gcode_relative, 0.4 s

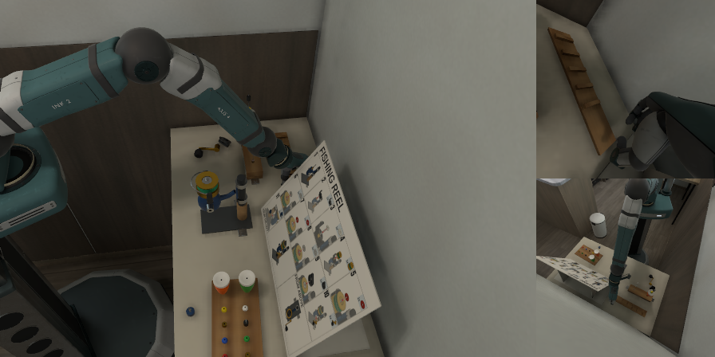R 688 -215 49, -2 -18 -98, 100 -10 0, 15, tips 17 26 107, 17 68 107, 6 44 74. Base. Camera 162 -751 973, 39 50 -77, 81 -58 4

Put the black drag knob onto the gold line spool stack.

G91 G1 X0.0 Y0.0 Z0.0 A0.0 B0.0 C0.0 S63.7
M100 (thumb) -0.2 -34.4 17.4
M100 (index) -1.6 36.4 16.9
